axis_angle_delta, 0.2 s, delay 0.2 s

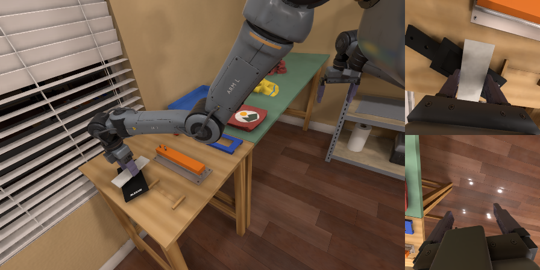R 463 17 172, 0 0 -100, 0 -100 0, 94. L 97 770 62, 6 -7 -100, -39 -92 4, 55. Base. Camera -341 304 575, 77 27 -58, 24 -96 -12

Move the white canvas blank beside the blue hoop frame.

right position: 0.0 0.0 0.0
left position: 3.5 -3.3 3.6; rotation: 0.03 0.03 1.00 15.0; gripper: 5.2
base: 0.0 0.0 0.0
